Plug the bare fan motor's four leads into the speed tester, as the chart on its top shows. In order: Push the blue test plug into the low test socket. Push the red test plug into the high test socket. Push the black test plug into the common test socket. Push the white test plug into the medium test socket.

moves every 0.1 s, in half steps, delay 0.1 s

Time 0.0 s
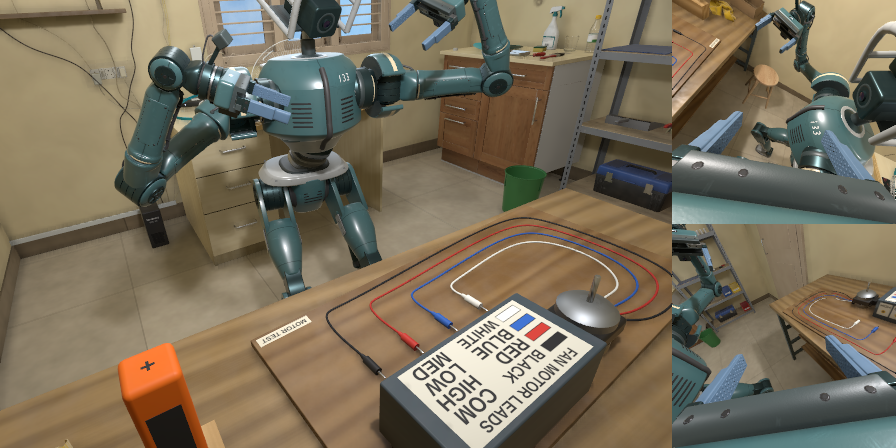C530 R474552445591539511511503401110e385593457 L539528510423555469446469579110e611562554

hold
B505500504
B516500513
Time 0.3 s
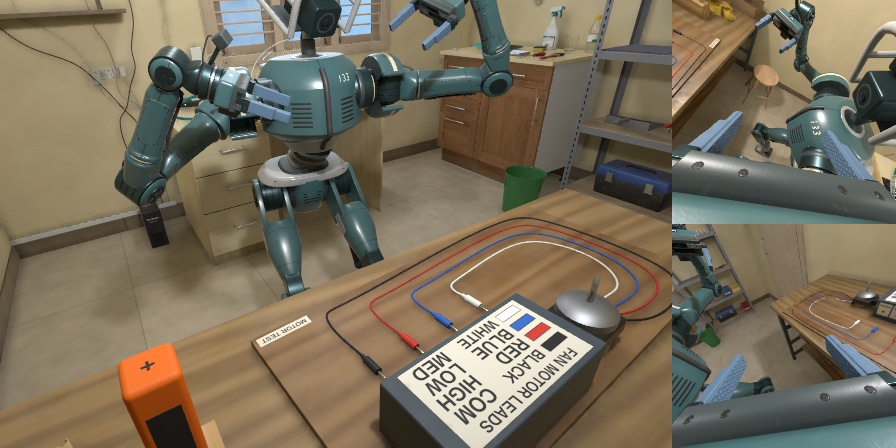C530 R475552445591539511511503401110e386593456 L540528510423556468446470578110e611562554

B531500525
B545501536
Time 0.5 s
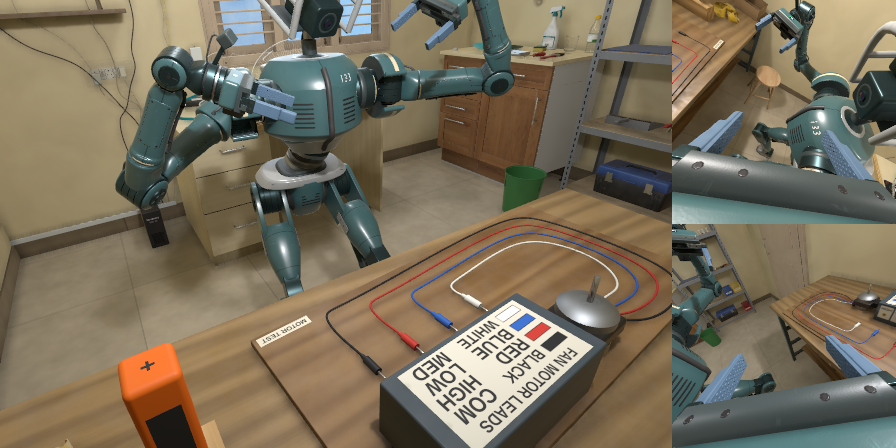C530 R481552439591539514515503401110e392593447 L543528507424556466443470576110e613562553

B554502543
B556502545
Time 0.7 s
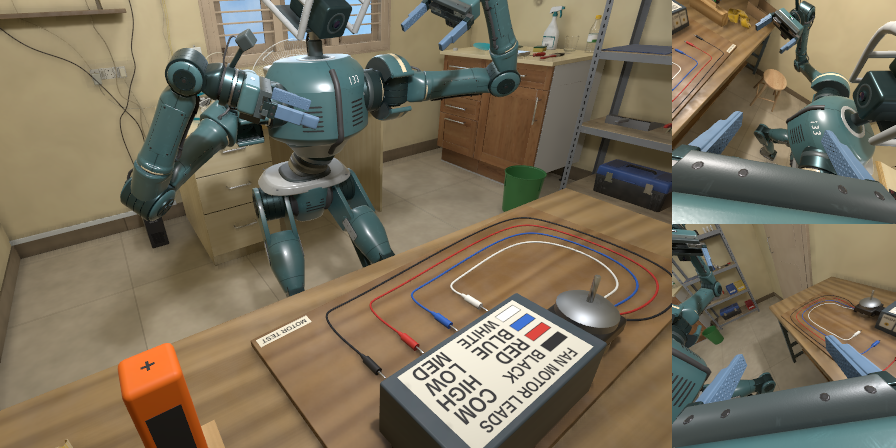C530 R493552429590539521521503402110e404593431 L551528500427556461438470573110e618562551

B553502543
B545502538
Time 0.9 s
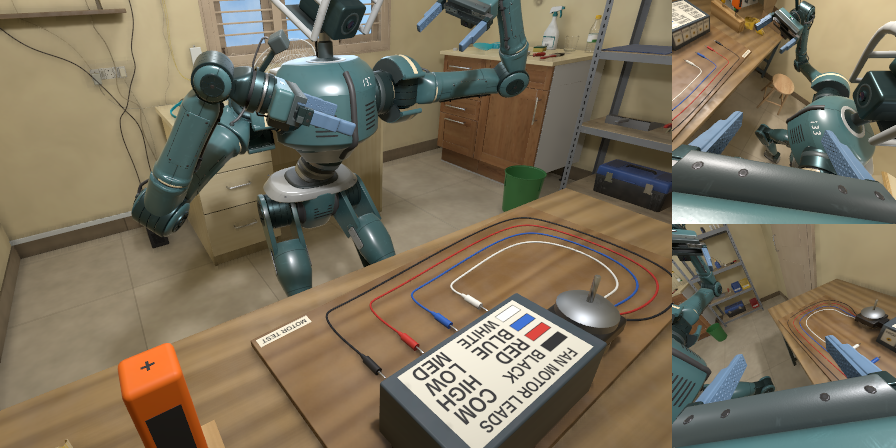C530 R506552419588539527528503404110e417593415 L559528494429556456433469568110e622562550

B534501528
B519500516
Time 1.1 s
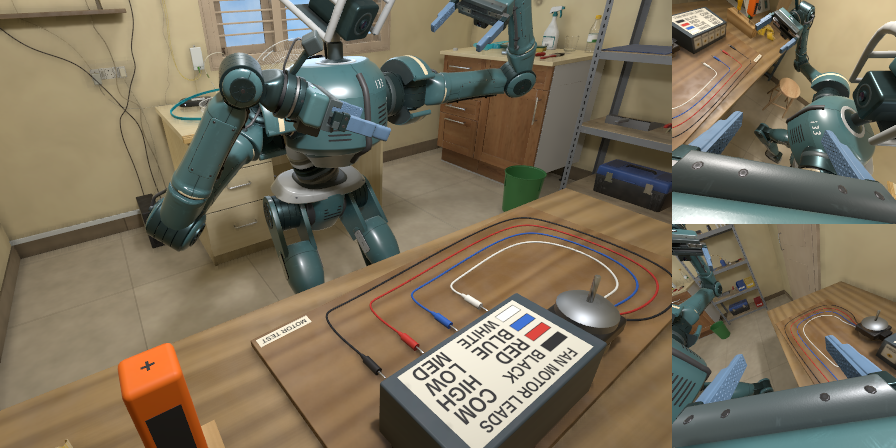C530 R516552413586540531532503405110e427593405 L565528490431555453430469565110e625562549

hold
hold
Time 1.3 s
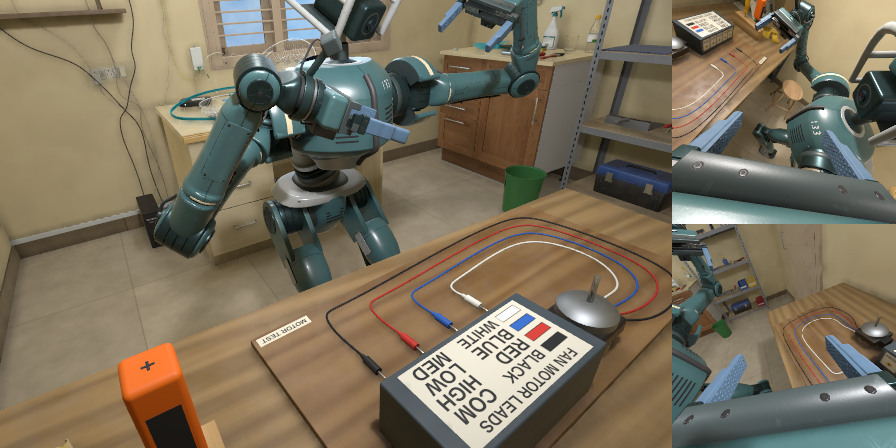C530 R518552412586539532533503406110e429593403 L566528490432555452430469564110e626562549

hold
hold
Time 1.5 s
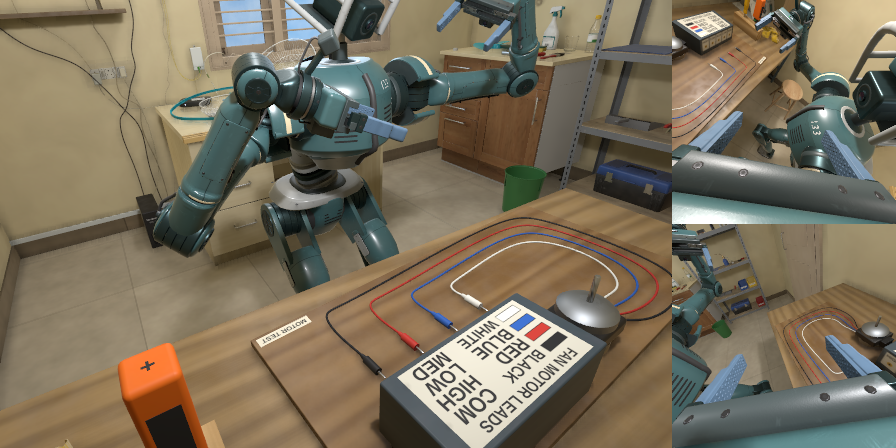C530 R517552412586539532533503406110e428593404 L566528490432555452430470564110e626562549

hold
hold
R507510487501514506500
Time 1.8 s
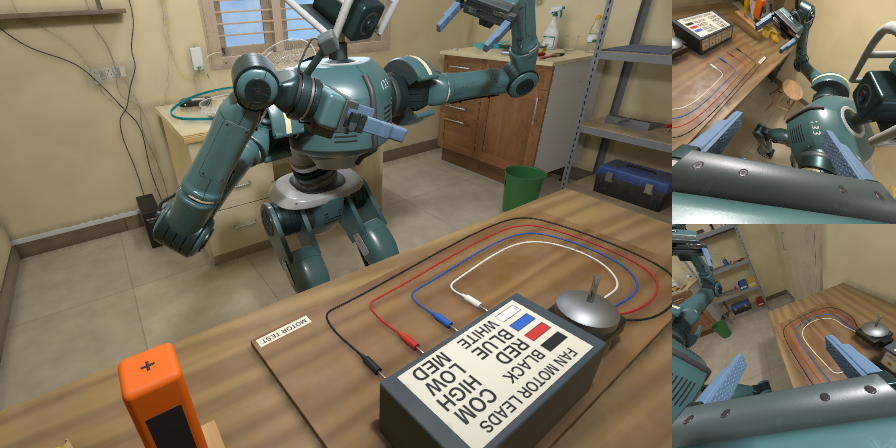C530 R517552412586539532533503406110e428593404 L566528490432555452430469564110e626562549

R514522472504526513500
R520532461505530517500
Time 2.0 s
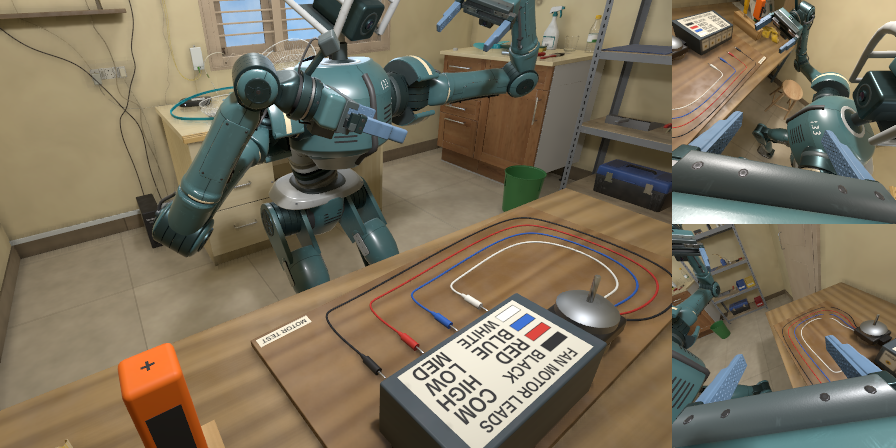C530 R518554410587542526526505404110e426591404 L566528490432555452430469564110e626562549

R524538452505530517500
R526542448503532515500
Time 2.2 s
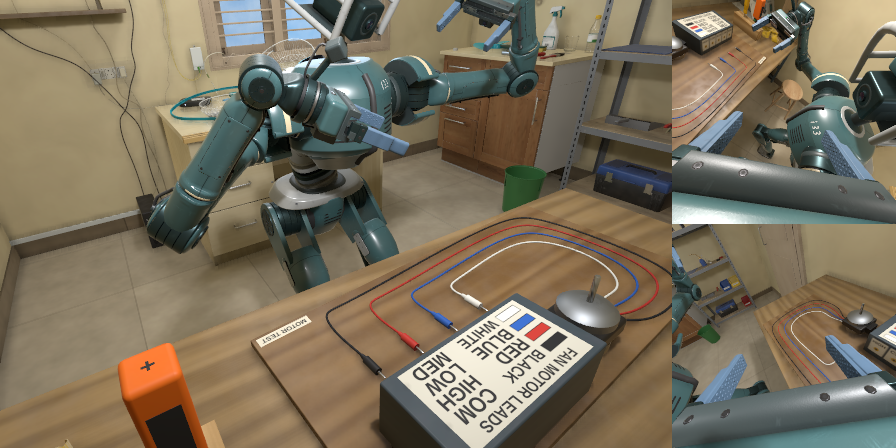C530 R521558406586547517515508401110e426590403 L566528490432555452430469564110e626562549

R527544446503532515492
R526544448503530517500
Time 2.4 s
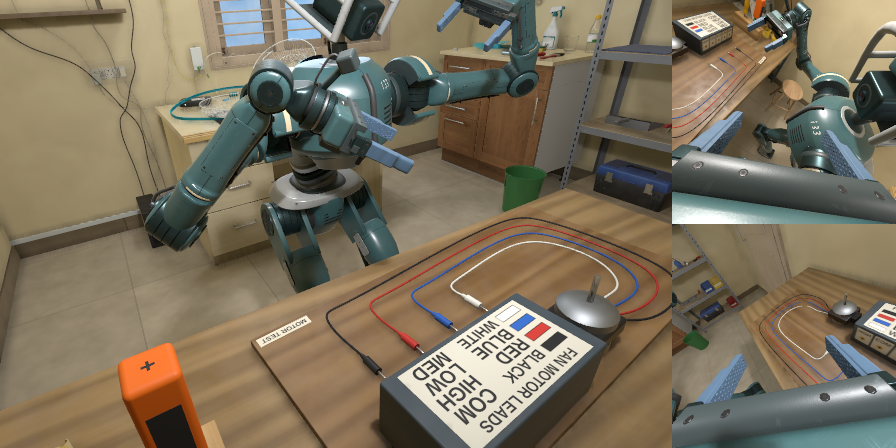C530 R524562400585552507502510401110e426589403 L566528490432556452430469564110e626562549

R526546448503530517482
R524546448503532515500
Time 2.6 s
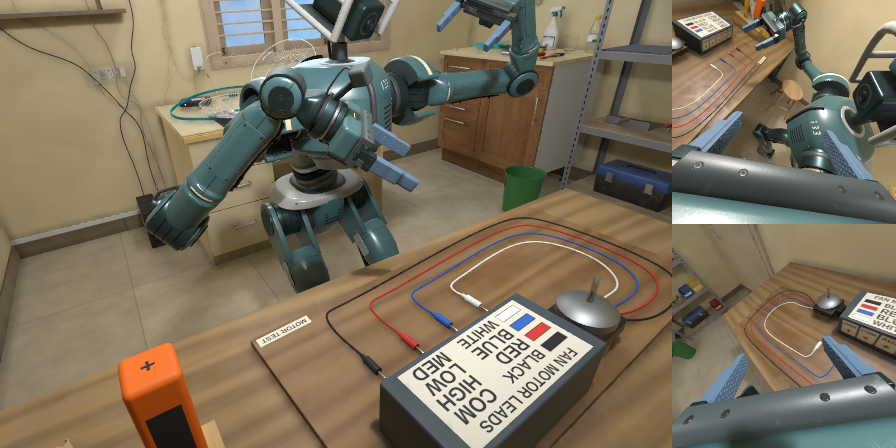C530 R527567394582557498490511401098e429588401 L566528490432556452430469564110e626562549

R524546448503532515484
R524548452503530517500
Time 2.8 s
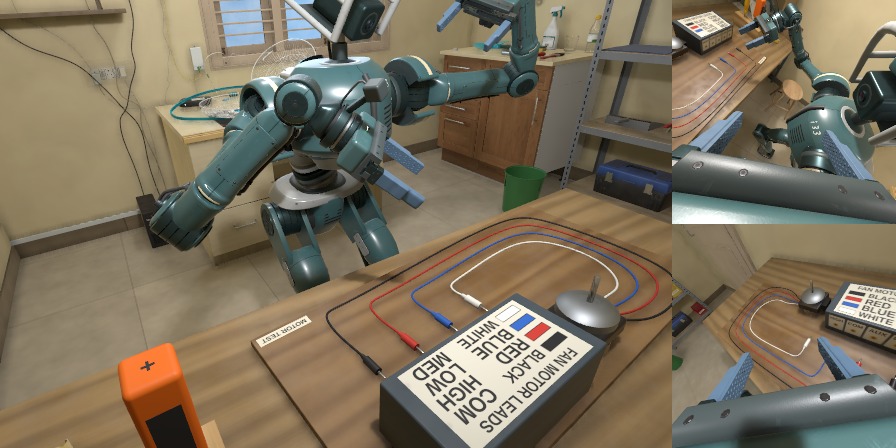C530 R529572388578562489477512403086e431588400 L566528490432556452430470564110e626562549

R522548451503530517484
R521550453503530515500
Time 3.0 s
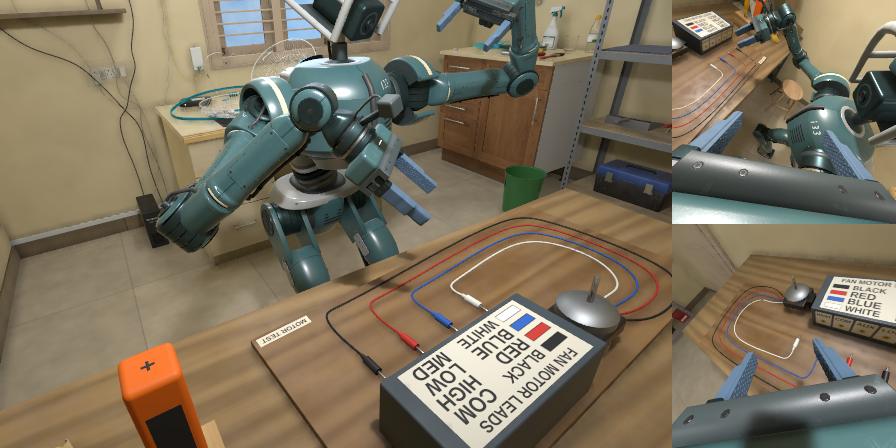C530 R532578382572567482466511407073e435588399 L566528490432556452430469564110e626562549

R519550455503532515484
R516548460503532515500
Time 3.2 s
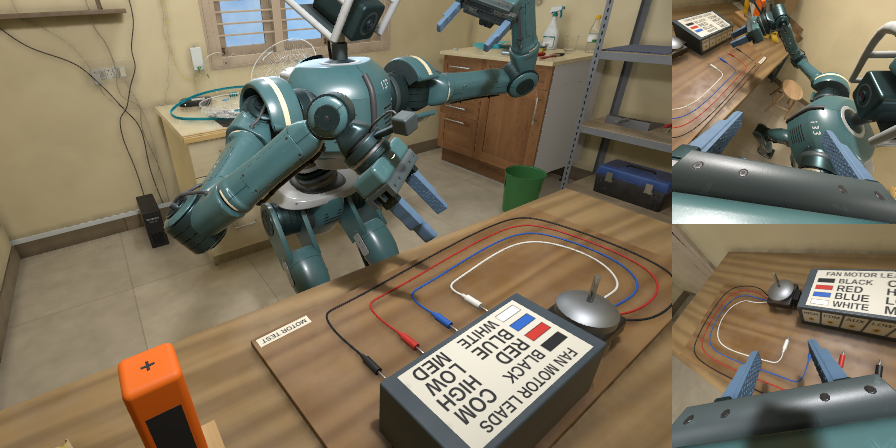C530 R534583377565571475454511412061e439589398 L566528490432556452430470564110e626562549

R512544468503530515493
R507536475505530517500
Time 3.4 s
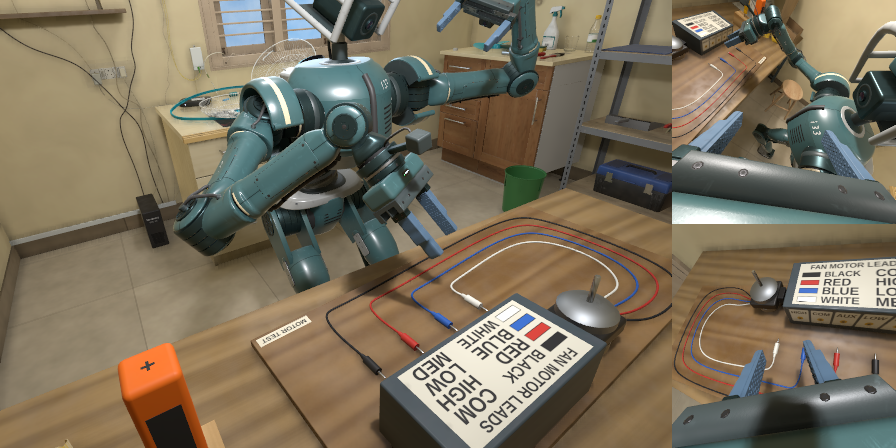C530 R536588373558575468443509418050e443589398 L566528490432556452430470564110e626562549

R503524482505532517500
R498516489503532515500
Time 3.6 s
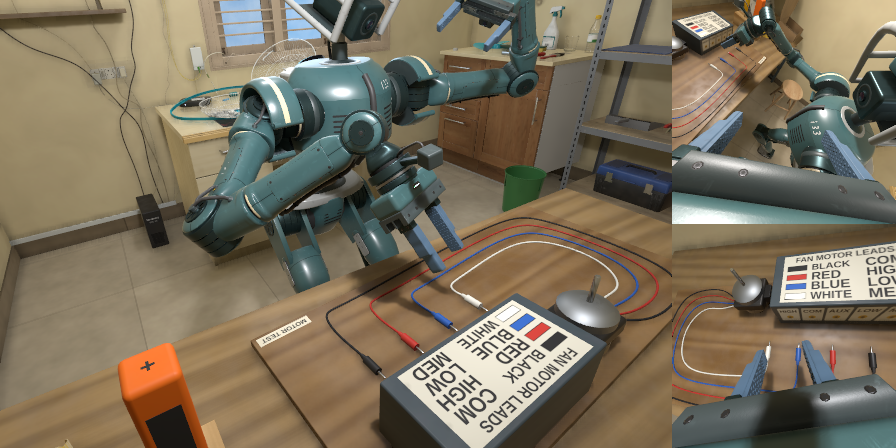C530 R537592370549579464434506425050e448588397 L566528490432556452430469564110e626562549

R495510493503530515500
R497506495502522513500
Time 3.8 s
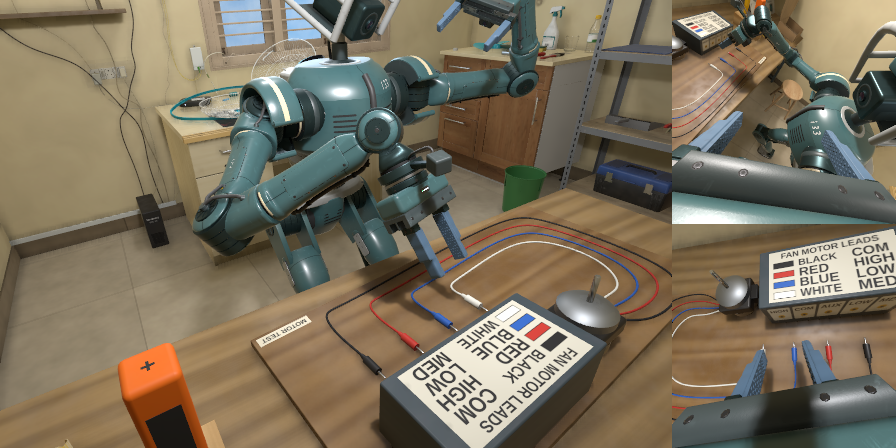C530 R536594369539582459425504434050e452587396 L566528490432556452430469564110e626562549

R498504498502516509500
R498504500501508504500
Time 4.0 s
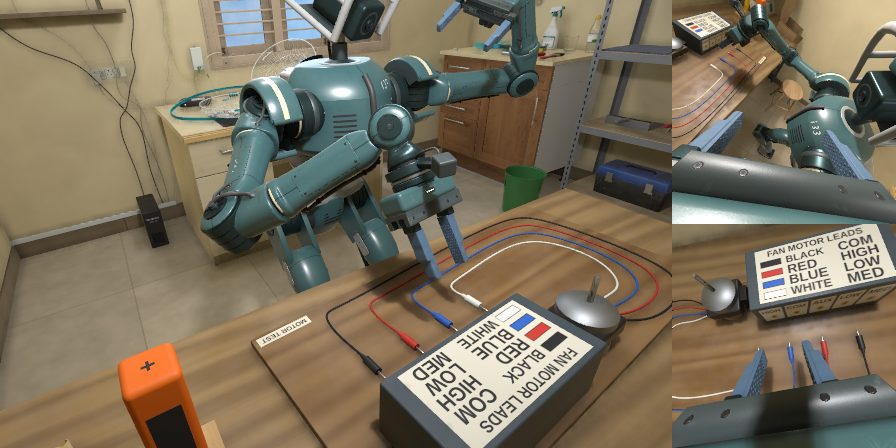C530 R536594368533584457420501440050e454587396 L566528490432555452430469564110e626562549

hold
R500502500
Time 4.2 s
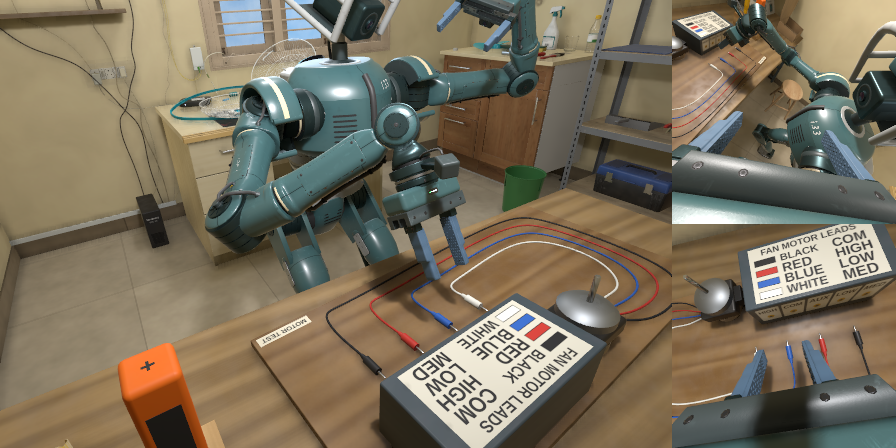C530 R536594368531585457418500442050e455587396 L566528490432555452430469564110e626562549

hold
hold
hold
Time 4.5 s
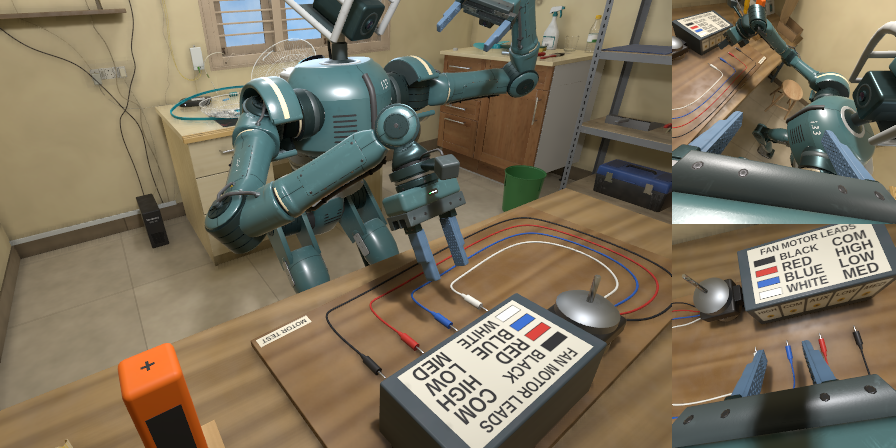C530 R536595368531585457419500442050e454587396 L566528490432555452430469564110e626562549

R495528507504500503471
R489556514507500505500
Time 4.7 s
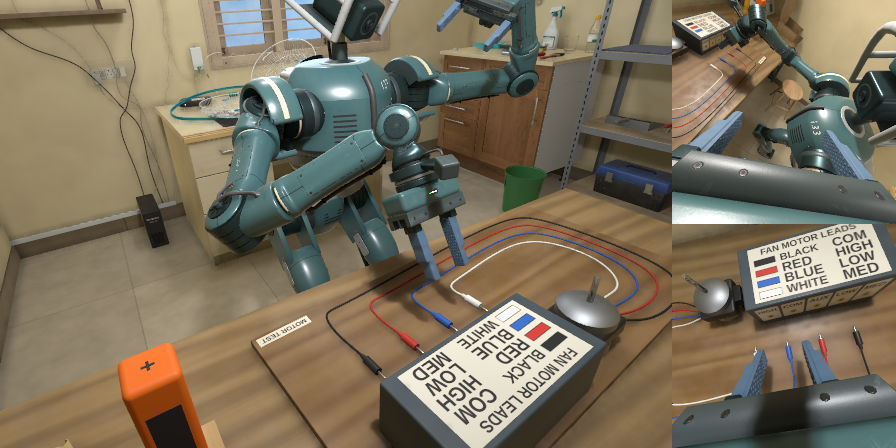C530 R536597369530585458419500442048e454588396 L566528490432555452430469564110e626562549

R492574511509500506500
R499580504509500506500
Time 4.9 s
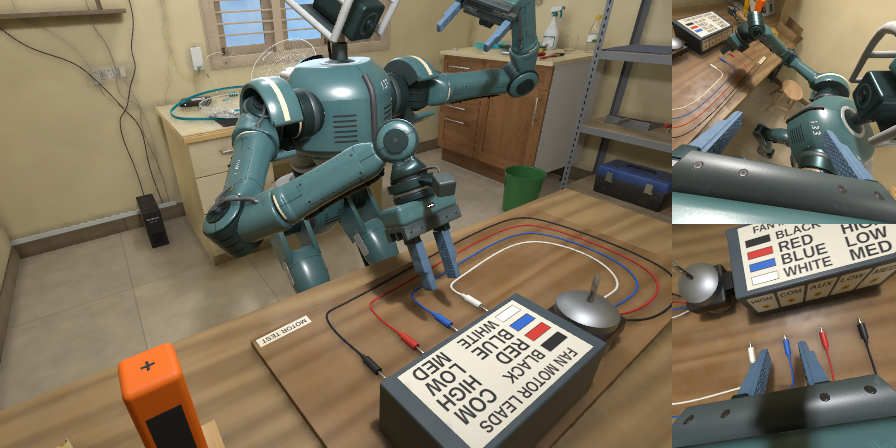C530 R535605370528587461419500442030e452591397 L566528490432555452430469564110e626562549

R503570494509500506500
R506550489505498505500
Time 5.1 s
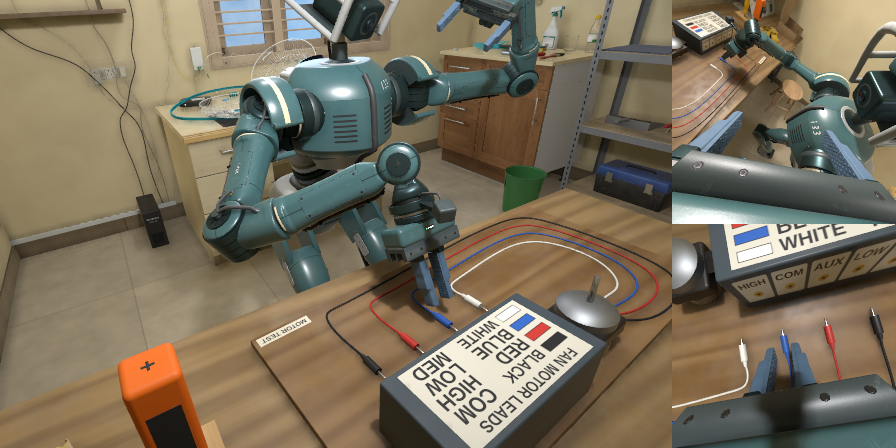C530 R535613370526589464418500442021e452594398 L566528490432555452430469564110e626562549

R508530491
R505516495502500500500
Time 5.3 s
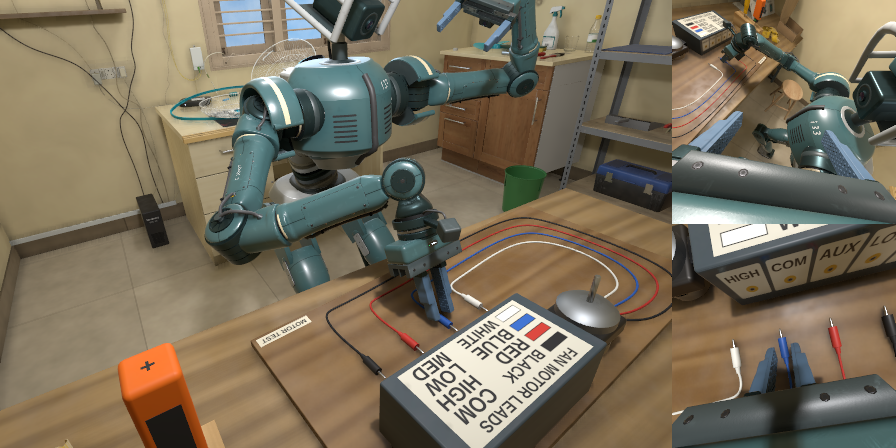C530 R536617369525590465419500441021e452595399 L566528490432555452430469564110e626562549

hold
R500500500500500500500
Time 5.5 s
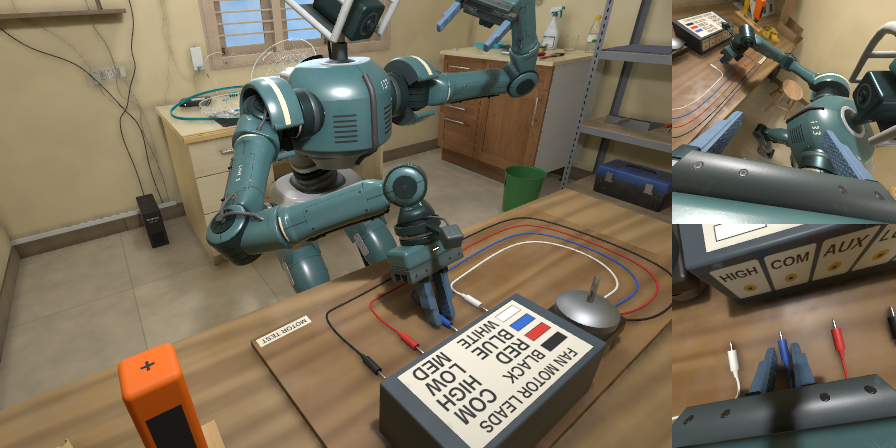C530 R536618368525590465419500442021e453595399 L566528490432555452430469564110e626562549

R502500500498500500479
hold
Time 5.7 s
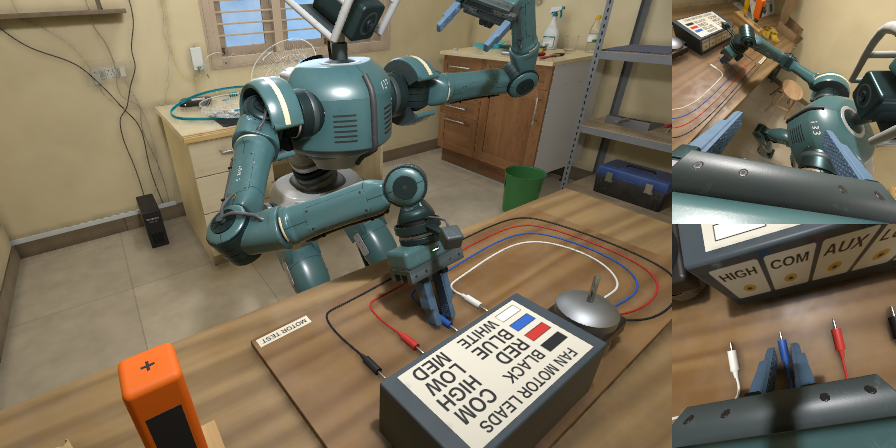C530 R536618368525590465419500442020e453595399 L566528490432555452430469564110e626562549

R500500500
hold
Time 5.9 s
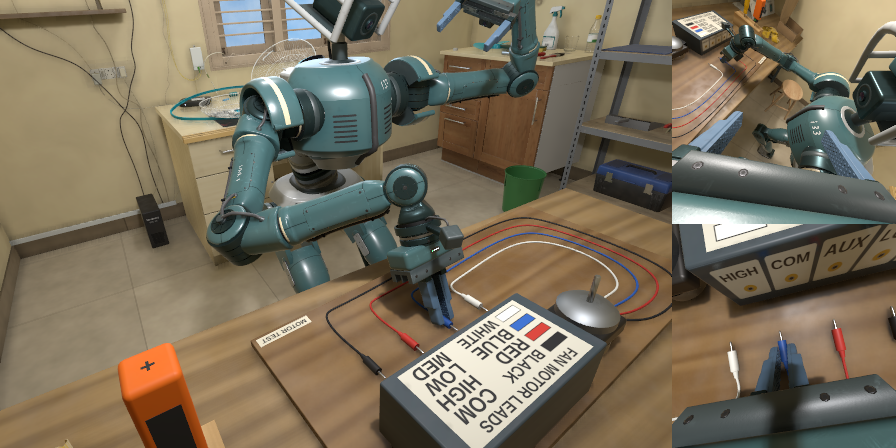C530 R536618368525590465419500442010e453595399 L566528490432555452430469564110e626562549

hold
hold
R486476489
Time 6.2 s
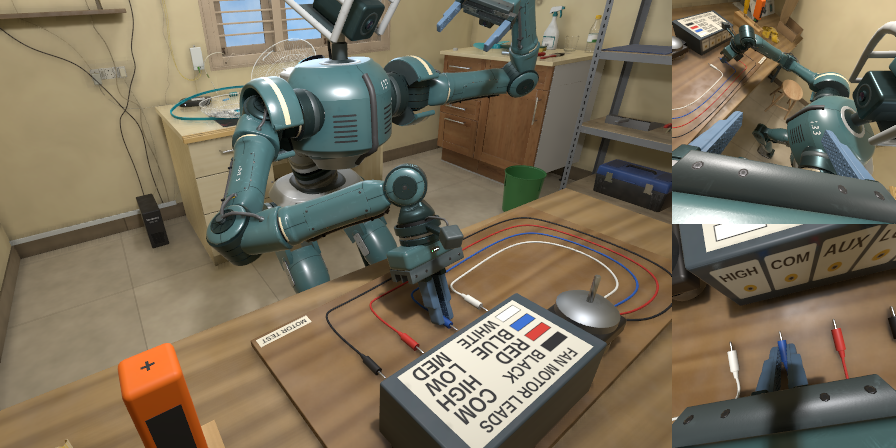C530 R536618368525590465419500442010e453595399 L566528490432555452430469564110e626562549

R468454474
R446454453
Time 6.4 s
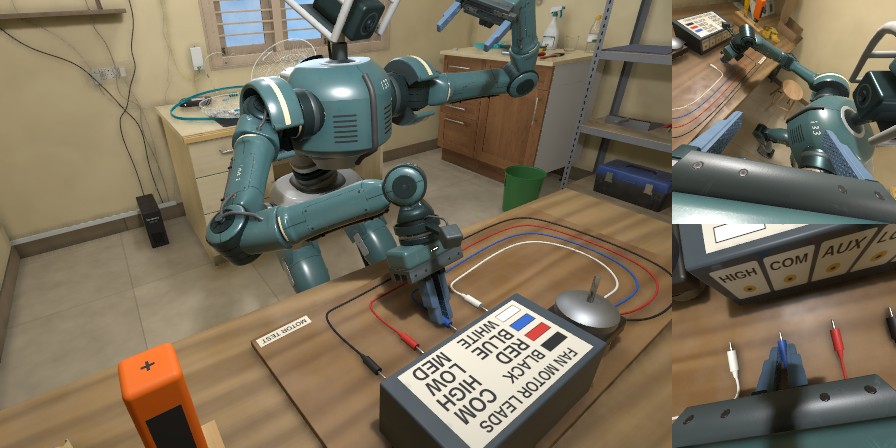C530 R534614367525590464419500442010e451592398 L566528490432555452430469564110e626562549

R431468434
R430482421e455486501
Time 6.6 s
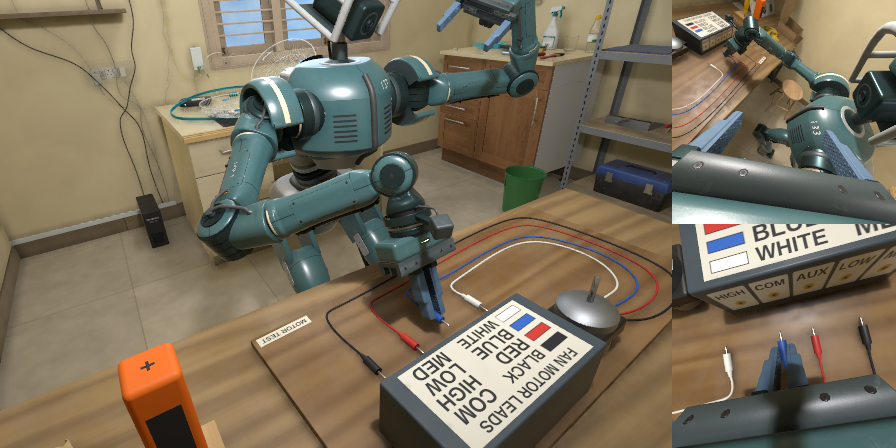C530 R527610361525590465419500442010e445590397 L566528490432555452430469564110e626562549

R440494421
R465502438
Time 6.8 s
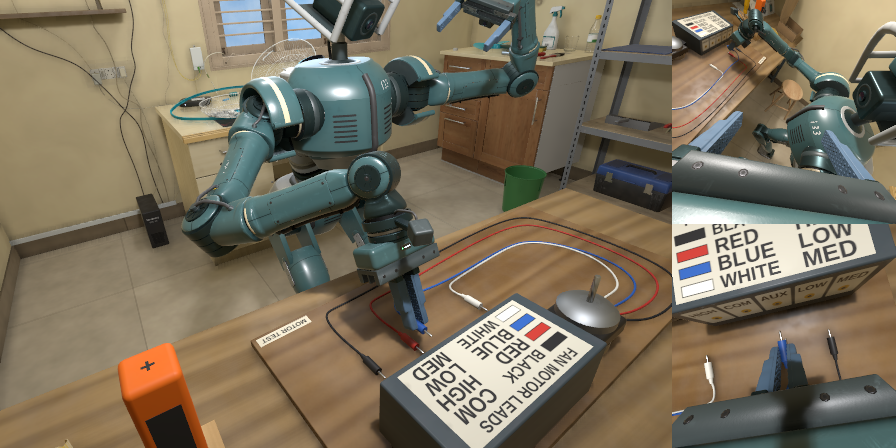C530 R520608352525590465419500442010e442589398 L566528490432555452430469564110e626562549

R488504459500500500500
R500506478
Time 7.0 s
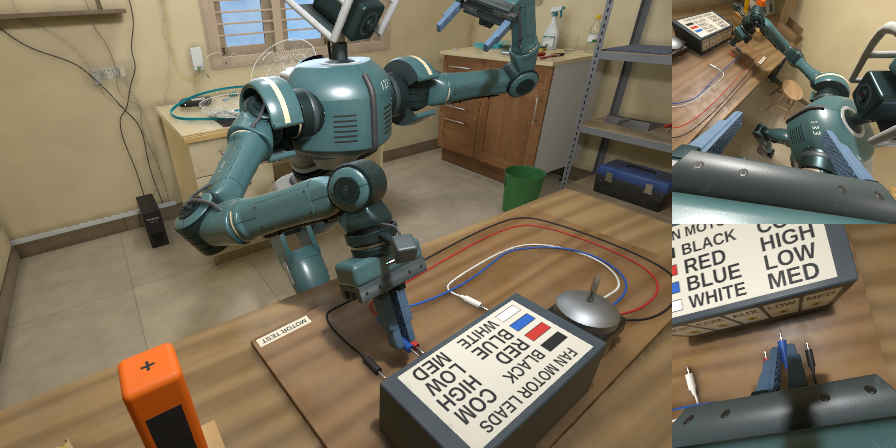C530 R517608346526590465419500442010e442588397 L566528490432555452430469564110e626562549

R504504489
R503502494
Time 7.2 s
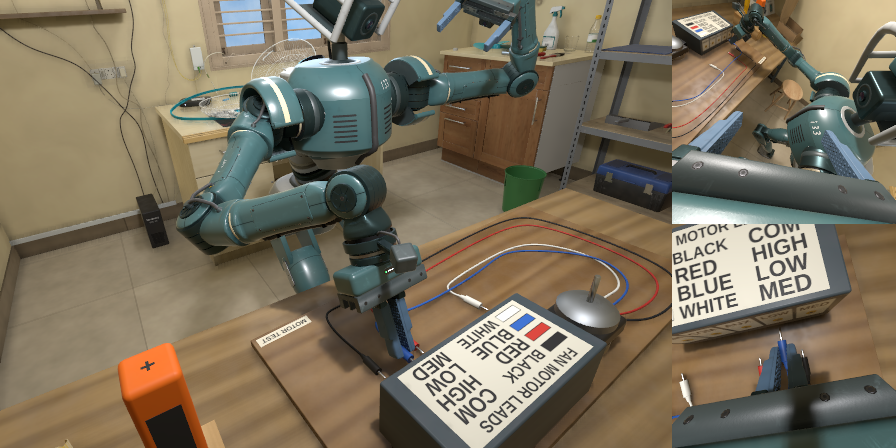C530 R517609344525590465419500442010e443588397 L566528490432555452430469564110e626562549

hold
hold
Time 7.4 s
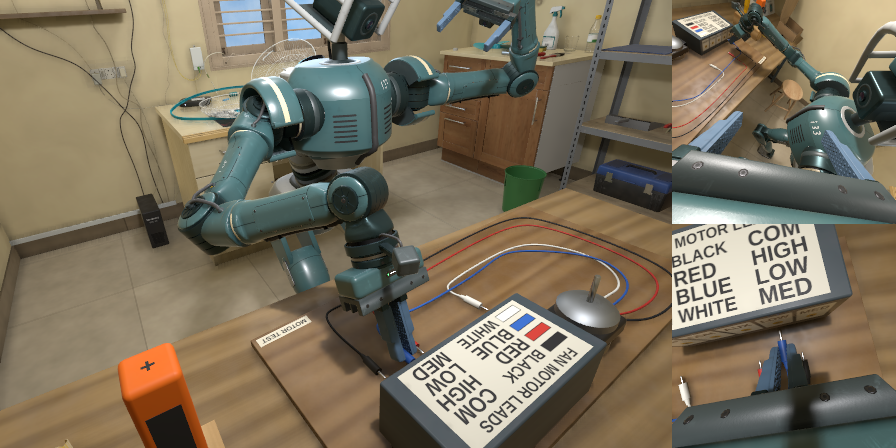C530 R517609343525590465419500442010e443588397 L566528490432555452430469564110e626562549

hold
R500500500
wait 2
R502498498
R505498495
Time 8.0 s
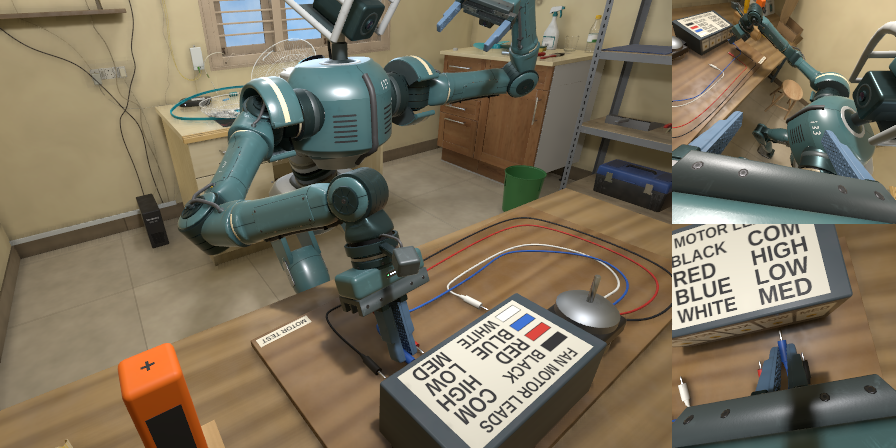C530 R517609343525590465419500442010e443588397 L566528490432555452430469564110e626562549

R506500491
R506500491
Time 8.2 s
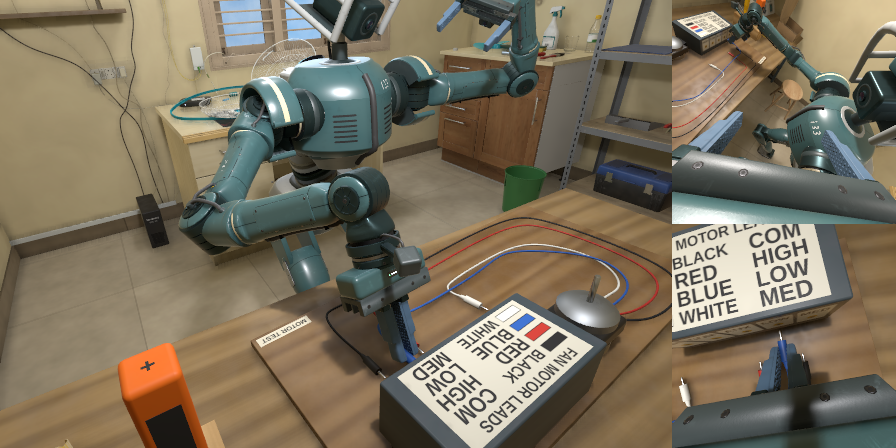C530 R518609342525590465419500442010e444588397 L566528490432555452430469564110e626562549

R508498491
R508500491
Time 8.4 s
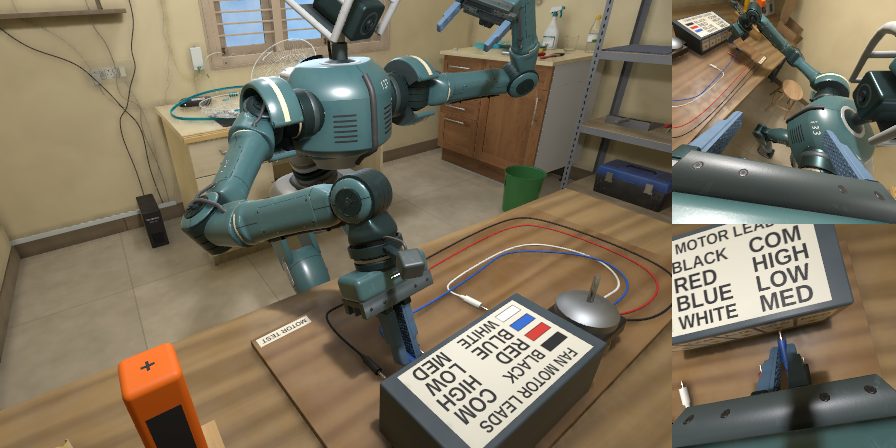C530 R519609341525590465419500442010e445587397 L566528490432555452430469564110e626562549

R506500491
R506500491
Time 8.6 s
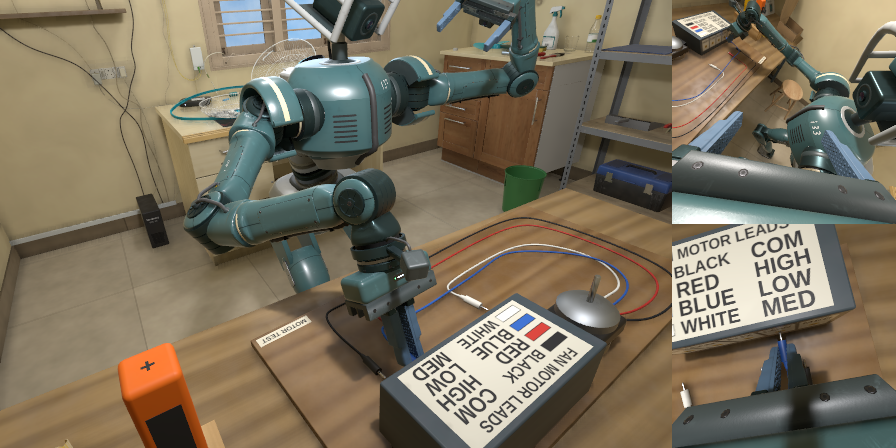C530 R519609340525590465419500442010e446587397 L566528490432555452430469564110e626562549

R506500491
R508500489
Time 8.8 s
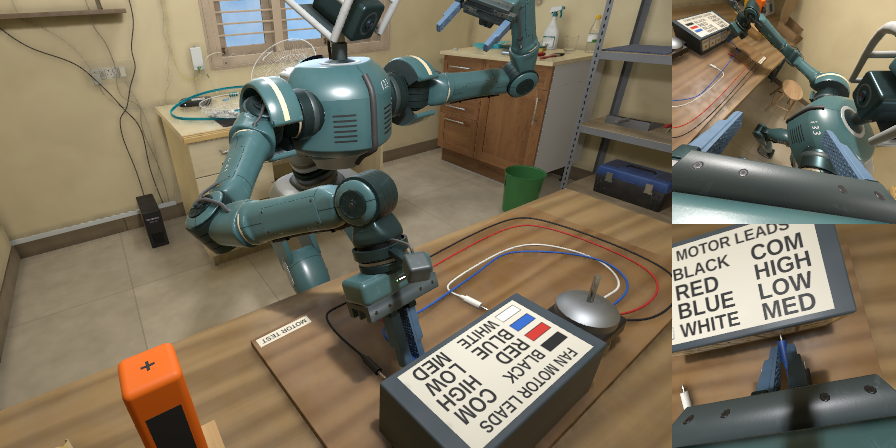C530 R520609340525590465419500442010e447587396 L566528490432555452430470564110e626562549

R508500489
R511500488
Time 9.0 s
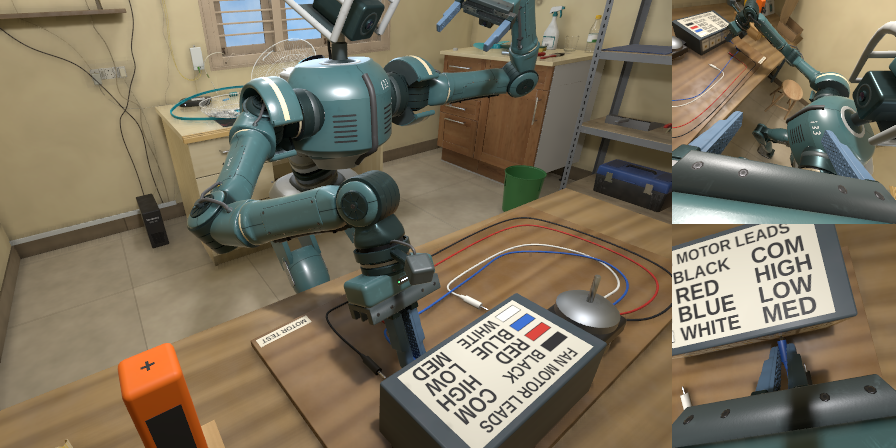C530 R520609339525591466419500442010e448587396 L566528490432555452430470564110e626562549

R511500484
R514500482
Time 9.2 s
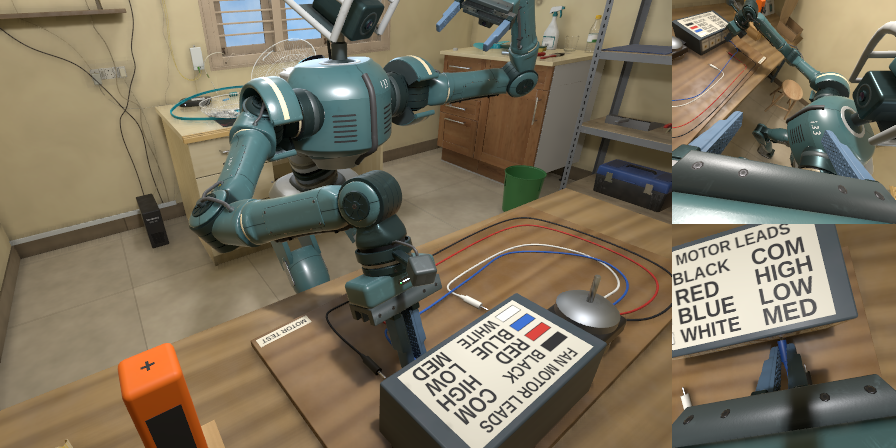C530 R520609339524591466419500442010e449586396 L566528491432555452430470564110e626562549

R511500484
hold
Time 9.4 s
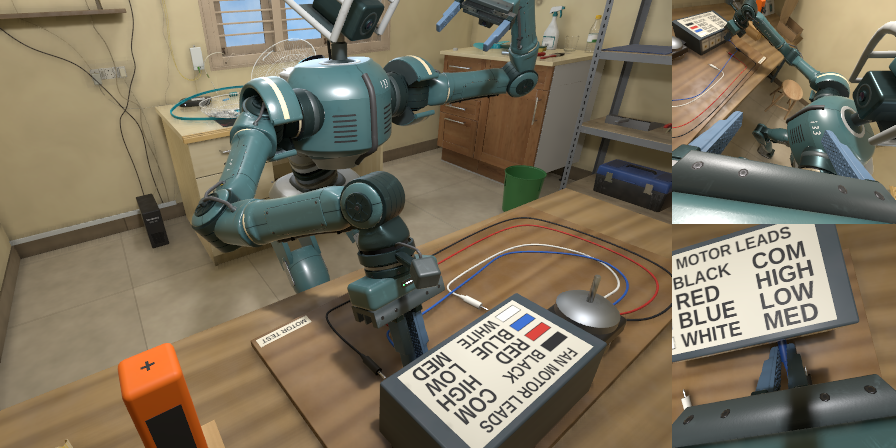C530 R521609338524591466419500442010e450586396 L566528491432555452430470564110e626562549

hold
R505500495
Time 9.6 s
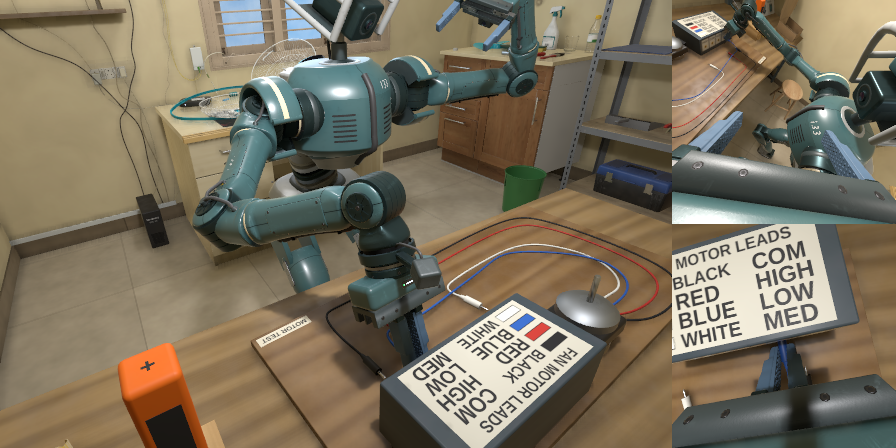C530 R521609338524591467419500442010e450586396 L566528491432555452430470564110e626562549

R500500500
R500500502
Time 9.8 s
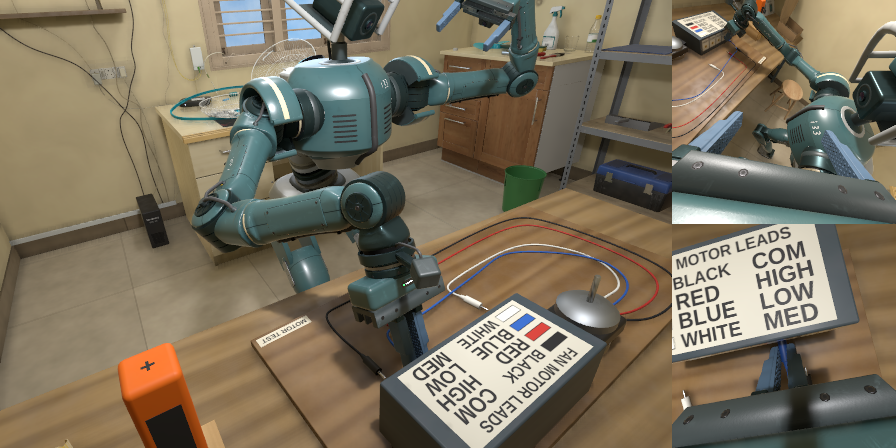C530 R521609338525590465419500442010e449586396 L566528490432555452430469564110e626562549

hold
hold
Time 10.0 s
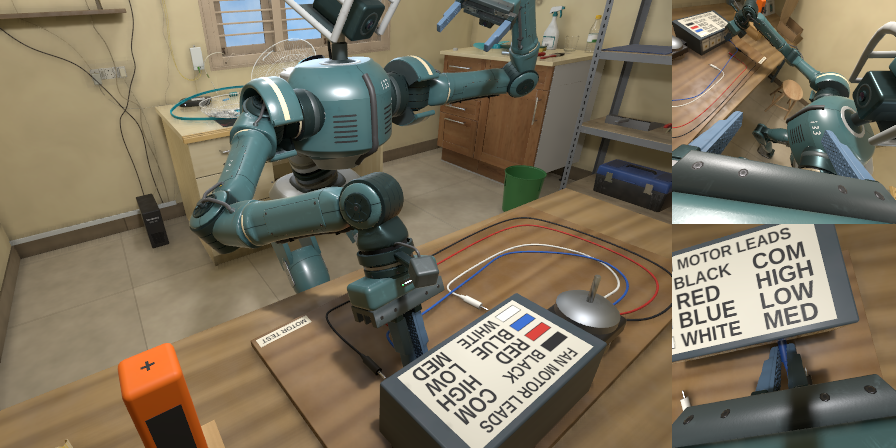C530 R521609338525590465419500442010e448587396 L566528490432555452430469564110e626562549

R500500500500500500516
R502500500
hold
